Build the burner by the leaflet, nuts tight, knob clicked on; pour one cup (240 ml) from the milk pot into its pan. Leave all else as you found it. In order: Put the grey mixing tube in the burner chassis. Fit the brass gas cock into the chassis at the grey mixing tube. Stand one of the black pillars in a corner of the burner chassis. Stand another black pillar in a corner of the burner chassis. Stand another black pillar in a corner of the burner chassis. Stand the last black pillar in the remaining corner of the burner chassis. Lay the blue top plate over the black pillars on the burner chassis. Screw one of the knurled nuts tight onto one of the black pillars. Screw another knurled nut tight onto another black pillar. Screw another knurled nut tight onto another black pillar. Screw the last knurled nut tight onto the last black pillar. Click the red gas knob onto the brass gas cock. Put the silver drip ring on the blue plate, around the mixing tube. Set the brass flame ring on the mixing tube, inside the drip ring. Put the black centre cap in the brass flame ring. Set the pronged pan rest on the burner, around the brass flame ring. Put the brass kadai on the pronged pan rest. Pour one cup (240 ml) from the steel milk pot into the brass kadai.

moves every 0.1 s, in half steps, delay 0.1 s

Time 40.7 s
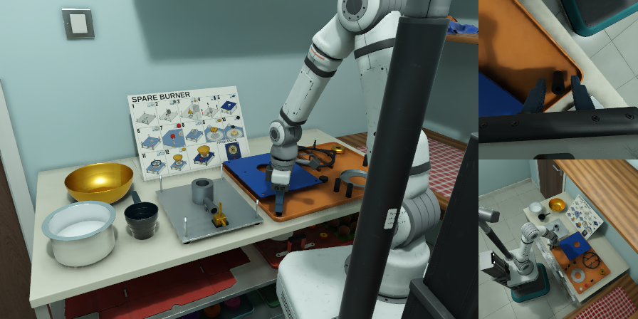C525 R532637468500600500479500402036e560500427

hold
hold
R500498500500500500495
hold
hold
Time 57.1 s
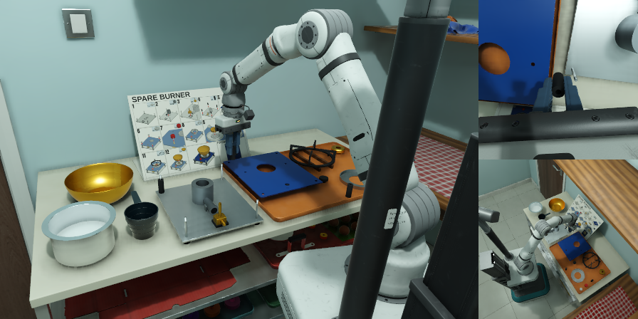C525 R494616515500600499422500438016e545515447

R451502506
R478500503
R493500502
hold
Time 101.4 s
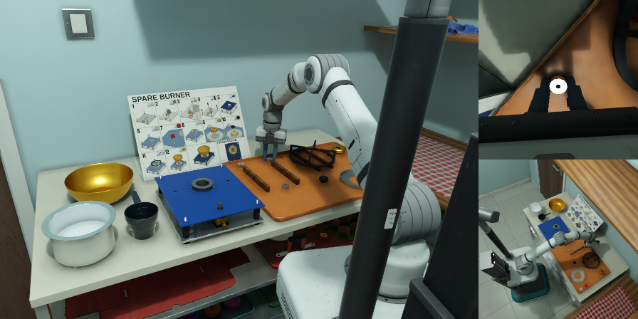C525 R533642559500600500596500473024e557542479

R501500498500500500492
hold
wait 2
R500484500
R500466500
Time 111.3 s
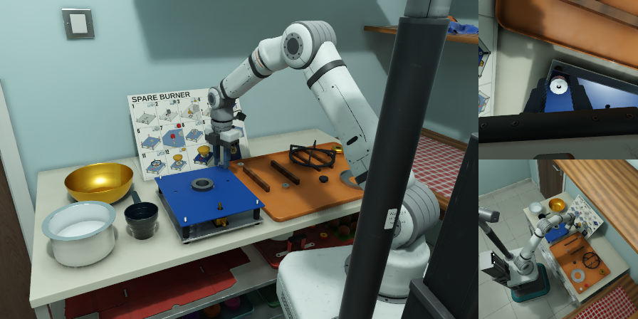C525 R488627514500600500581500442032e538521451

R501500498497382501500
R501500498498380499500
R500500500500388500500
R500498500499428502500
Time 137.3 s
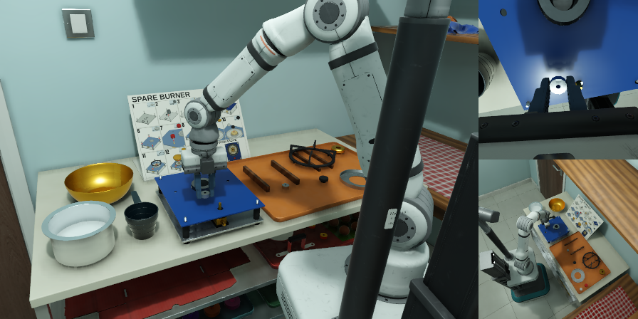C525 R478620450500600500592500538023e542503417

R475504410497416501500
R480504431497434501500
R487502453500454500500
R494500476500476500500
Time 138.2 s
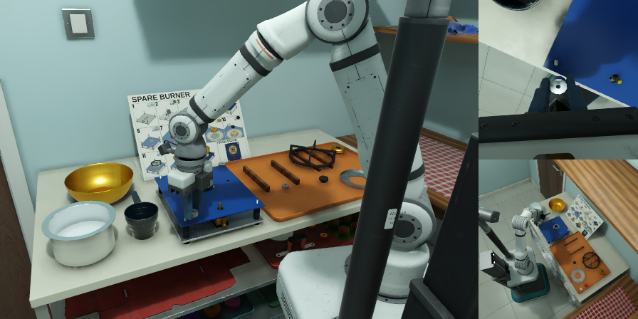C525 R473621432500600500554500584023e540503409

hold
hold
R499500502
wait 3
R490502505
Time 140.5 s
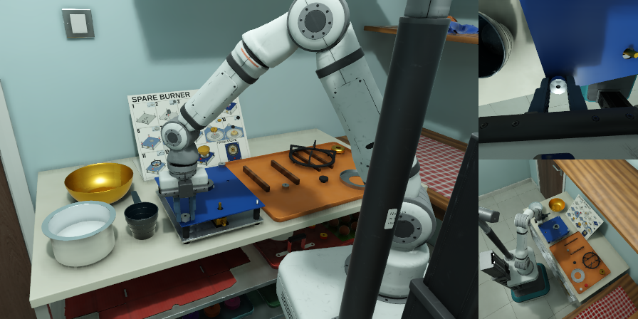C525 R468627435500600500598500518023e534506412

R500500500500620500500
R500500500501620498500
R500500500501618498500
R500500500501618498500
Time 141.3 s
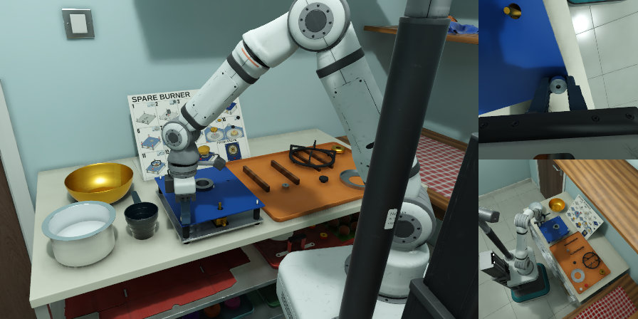C525 R468627435500600500509500400023e534506412

R500500500503618499500
R499500502502620501500
R499500502502620501500
R499500502502618501500
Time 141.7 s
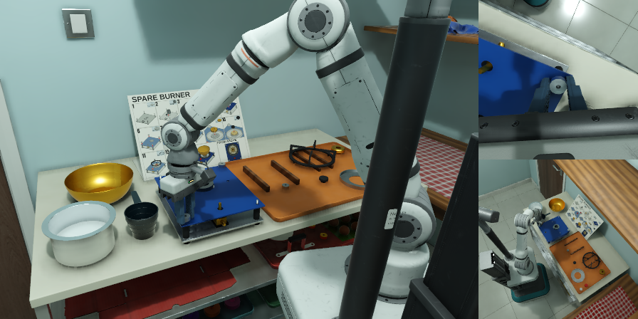C525 R468627435500600500433500426023e534506412

R499500502502618501500
R499500502503618499500
R499500502503620499500
R499500502503620499500
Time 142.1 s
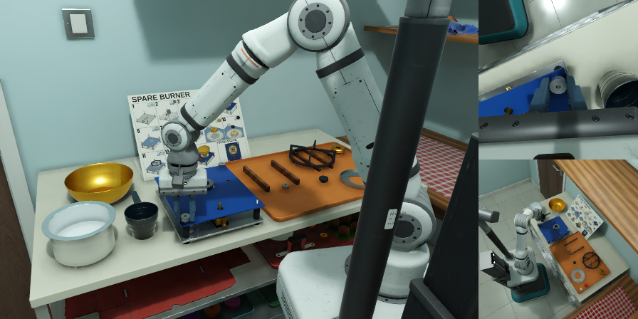C525 R468627435500600500400500499023e534506412

R499500502502618501500
R499500502500618500500
R499500502500618500500
R499500502502620501500
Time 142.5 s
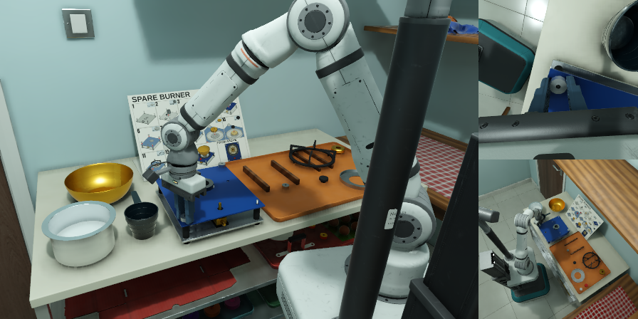C525 R468627435500600500431500573023e534506412

R499500502503620499500
R499500502501612498500
R500500500500572500500
R500500500500530500500
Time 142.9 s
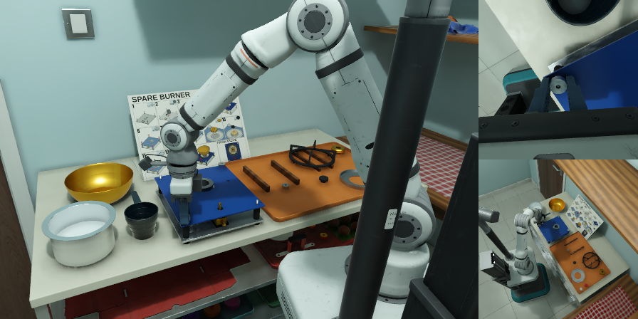C525 R468627435500600500503500600023e533507412

hold
hold
R500500500500500500510
R500500500500500500509
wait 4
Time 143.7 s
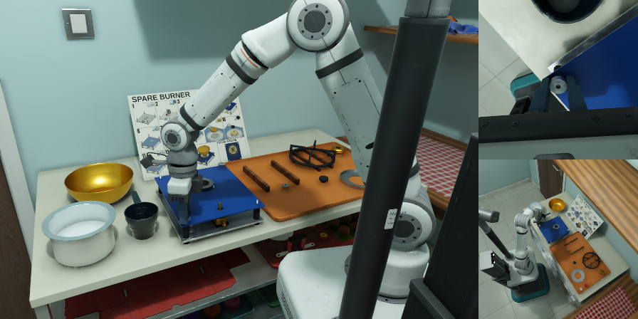C525 R468627435500600500509500600023e533507412

hold
hold
R500500500500492500500
R500500500500454500500
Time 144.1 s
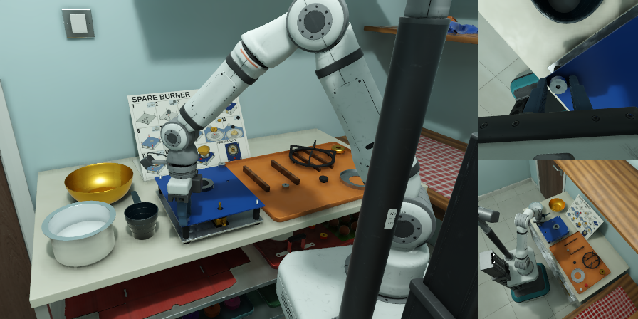C525 R468627435500600500509500600032e533507412

R500498500500412500500
R500498500500388500500
R500500500497382501500
R500500500497380501500
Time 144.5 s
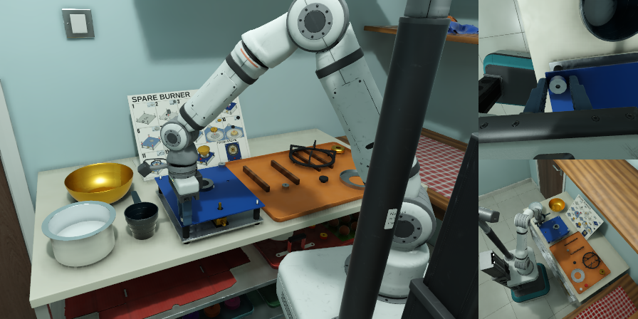C525 R468627435500600500451500587032e533506412

R502500501498380499500
R502498501500382500500
R500500500500382500500
R500500500499382502500
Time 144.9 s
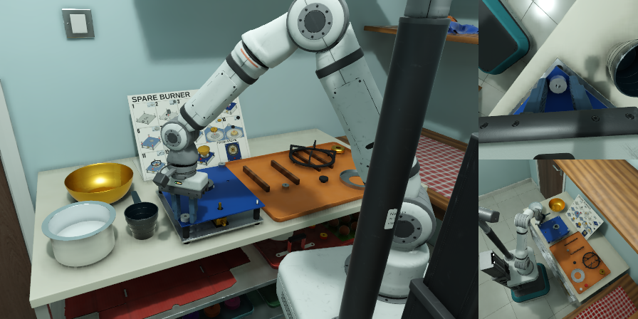C525 R468627435500600500403500523032e533506412

R501500498498380499500
R502500501498380499500
R500500500500382500500
R500500500499382502500
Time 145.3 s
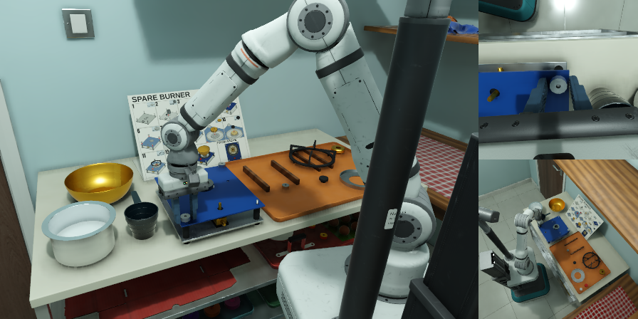C525 R468627435500600500418500443032e534506412

R500498500498382499500
R501500503498382499500
R499500502500380500500
R500500500499380502500
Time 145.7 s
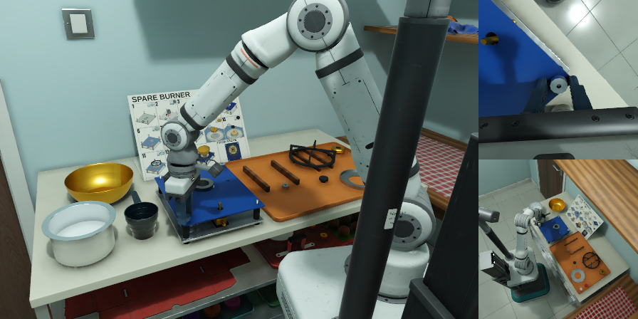C525 R468627435500600500486500401032e533507412

R500498500500382500500
R500500500500382500500
R500500500500382500500
R500500500498380499500
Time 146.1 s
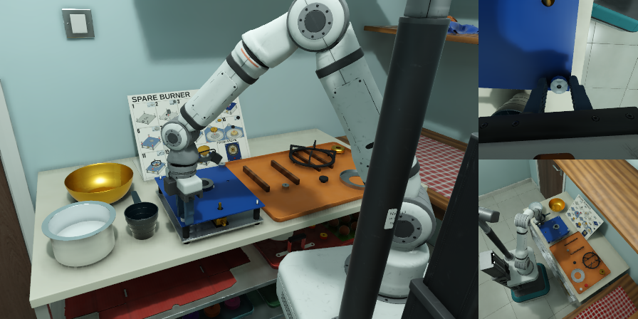C525 R468627435500600500563500423032e534506412

R500500500498380499500
R500500500498382499500
R500500500499382502500
R500498500499382502500
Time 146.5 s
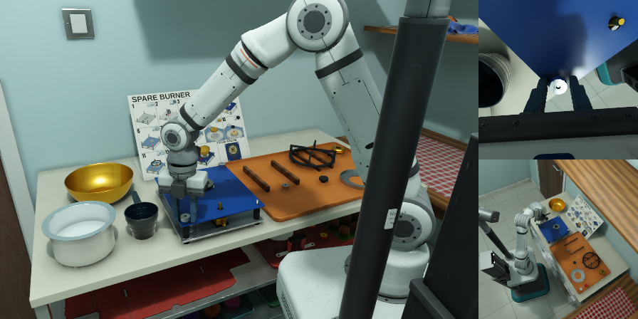C525 R468627435501600500600499494032e533507412

R500498500499382502500
R500500500500382500500
R498500499500388500500
R498500499498426499500
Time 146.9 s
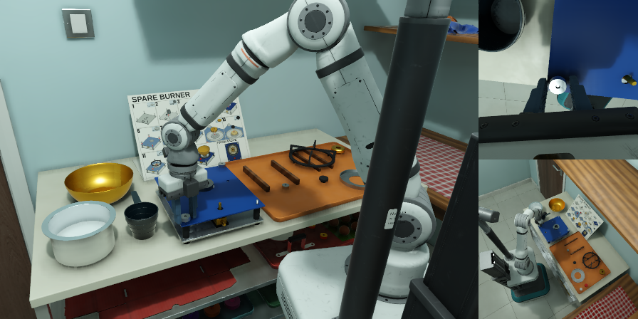C525 R468627435500600500572500569032e534506412

hold
R502500501500496500500
R502500501500500500492
hold
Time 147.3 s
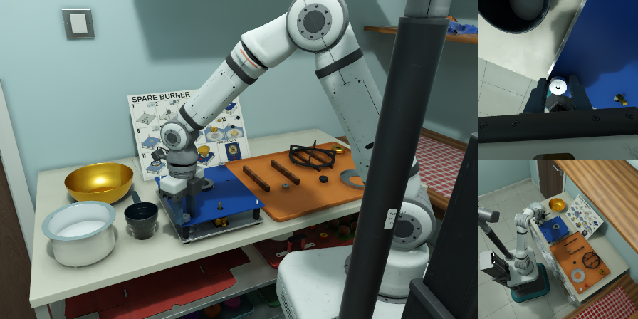C525 R468627435500600500555500584032e533507412

hold
R500500500500500500492
R500500500502500501492
hold
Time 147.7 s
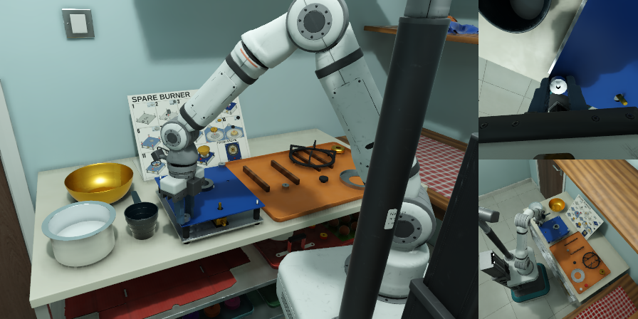C525 R468627435500600500554500584023e533507412

R500500500500508500492
R500500500500546500500
R500500500500588500500
R500500500500614500500
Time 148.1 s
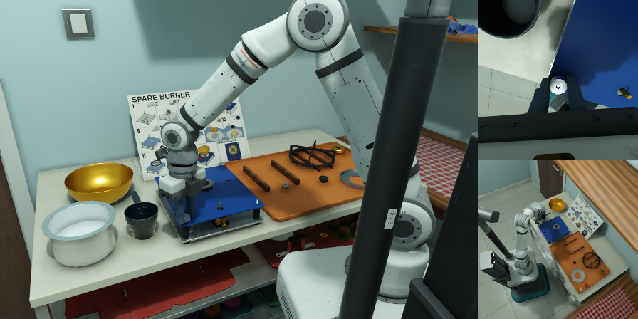C525 R468627435500600500570500571023e533507412

R500500500503618499500
R500500500503618499500
R500500500501618498500
R500500500500620500500
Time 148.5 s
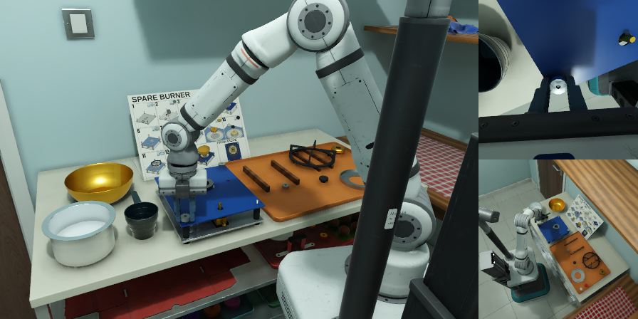C525 R468627435500600500600500498023e534506412

R500500500501620498500
R500500500501618498500
R500500500501618498500
R500500500502620501500
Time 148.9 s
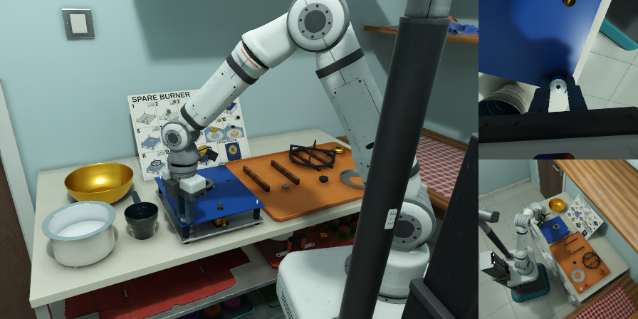C525 R468627435500600500566500425023e534506412

R500500500502620501500
R500500500500618500500
R500500500500618500500
R500500500501618498500
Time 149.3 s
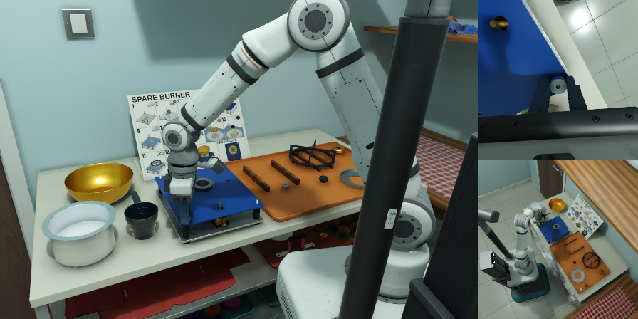C525 R468627435500600500489500401023e534506412

R499500502501620498500
R499500502503620499500
R499500502502620501500
R499500502502618501500
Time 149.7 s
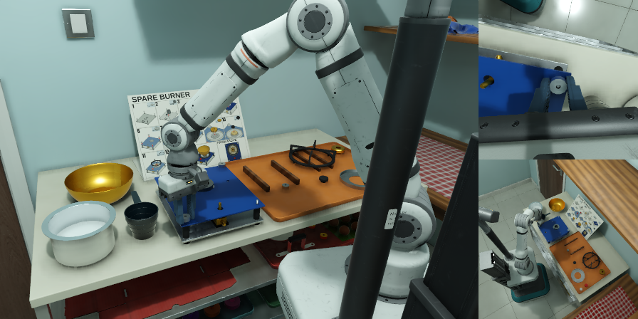C525 R468627435500600500419500441023e533507412

R499500502503618499500
R499500502503618499500
R499500502503618499500
R499500502503620499500
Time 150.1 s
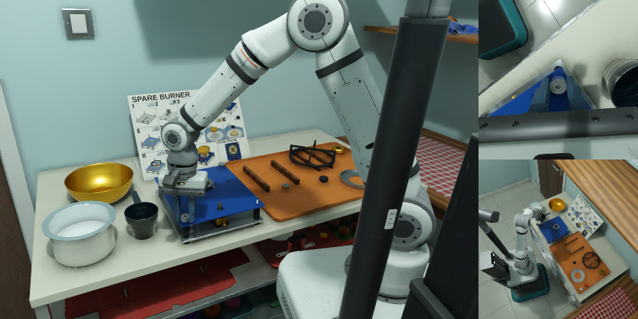C525 R468627435500600500402500519023e533507412

R499500502503620499500
R499500502500618500500
R499500502500618500500
R499500502503618499500
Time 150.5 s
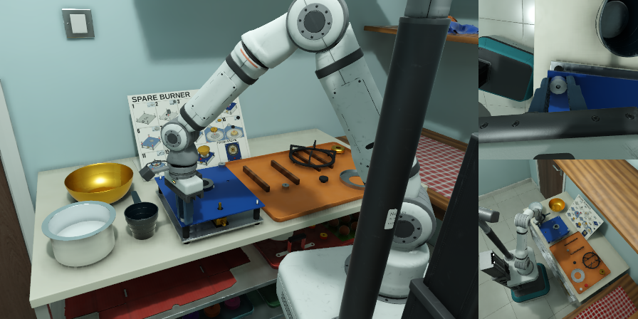C525 R468627435500600499448500585023e533507412

R499500502503612499500
R500500500500574500500
hold
hold
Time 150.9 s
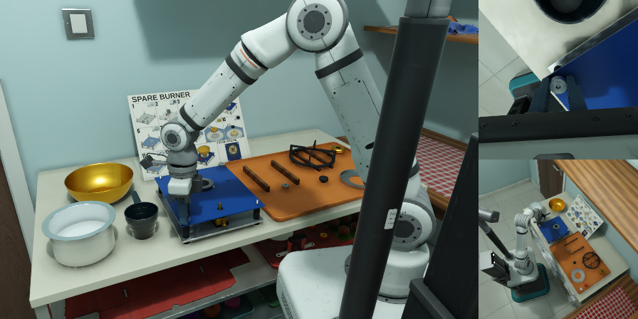C525 R468627435500600500508500600023e533507412

R500500500500500500500
hold
hold
R500500500500500500510
R500500500500500500509
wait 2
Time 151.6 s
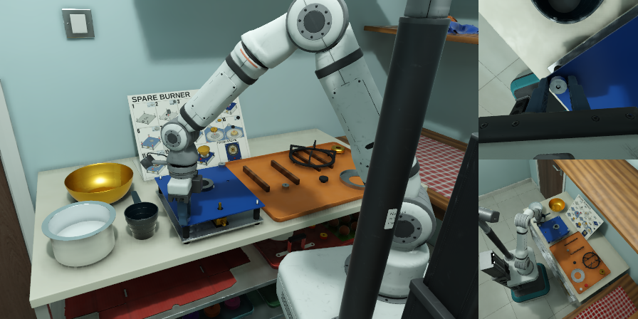C525 R468627435500600500509500600033e533507412

R500498500500476500500
R500498500500432500500
R500500500500396500500
R500500500500382500500
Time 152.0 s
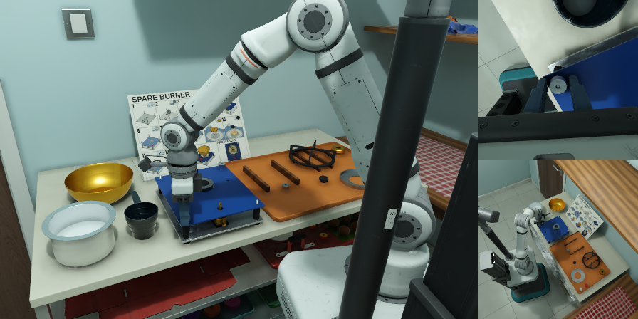C525 R468627435500600500480500598032e533507412

R502500501500380500500
R502500501497382501500
R501500498497382501500
R500500500498382499500
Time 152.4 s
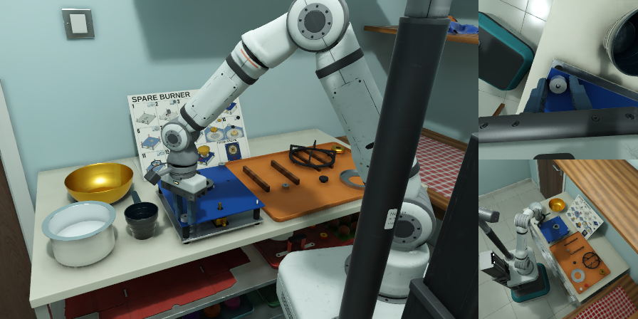C525 R468627435500600500414500551032e533507412

R500498500500380500500
R500500500500380500500
R500500500500382500500
R502500501498382499500
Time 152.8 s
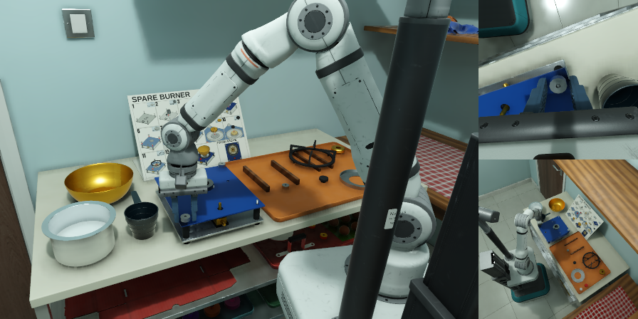C525 R468627435500600500404500471032e533506412

R502500501498382499500
R500500500498382499500
R500500500499380502500
R500498500499380502500
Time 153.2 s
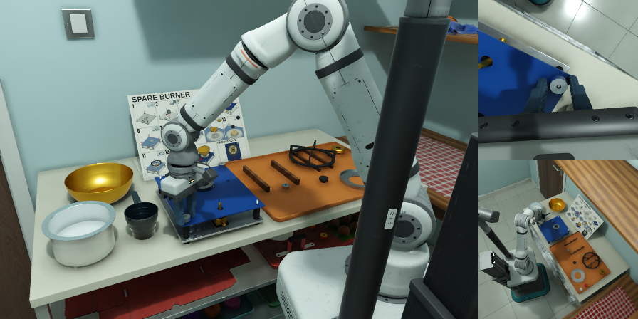C525 R468627435500600500456500410032e533507412

R502498501500382500500
R500500500500382500500
R497502501498382499500
R499500502498382499500
